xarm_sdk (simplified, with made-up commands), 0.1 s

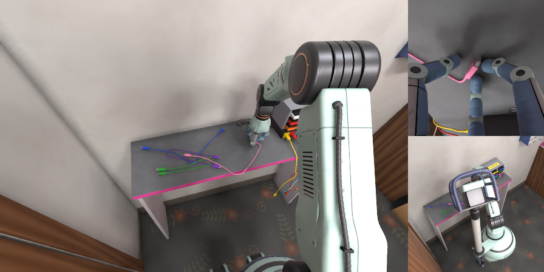R 498 -171 866, -1 0 -100, 78 -63 -1, 29, tips 0 -32 147, 15 9 147, -15 9 146. Base. Head -15 50. Camera 47 190 1524, 62 -17 -77, -26 -97 0
arm.set_servo_cartesian([498.3, -170.6, 866.2, -179.5, 0.3, 50.9])
arm.set_gripper_position(172)
arm.move_thumb(0.0, -32.3, 146.9)
arm.move_index(15.0, 8.9, 146.6)
arm.move_middle(-14.9, 9.0, 146.2)
base.move(0.0, 0.0, 0.0)
head.move(-15.1, 50.0)

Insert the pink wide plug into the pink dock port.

arm.set_servo_cartesian([498.3, -170.7, 866.4, -179.5, 0.3, 50.9])
arm.set_gripper_position(65)
arm.move_thumb(0.0, -19.3, 147.9)
arm.move_index(9.0, 4.9, 146.6)
arm.move_middle(-8.9, 5.0, 147.2)
